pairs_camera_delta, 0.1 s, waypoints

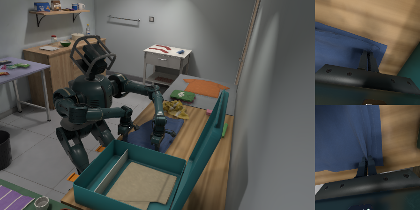R -200 225 1419, -8 89 45, -36 39 -85, 5. L -4 274 1360, -9 89 44, -35 38 -86, 6. Base. Camera 1646, 9 -89 -45

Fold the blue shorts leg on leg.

R: position x=+0 y=+3 z=+3 rotation rx=-0.1 ry=-0.1 rz=-0.4 grip=+1 | L: position x=+1 y=+2 z=+5 rotation rx=-0.1 ry=+0.4 rz=-0.3 grip=+1 | base forward=+0 left=+0 turn_left=+0.0
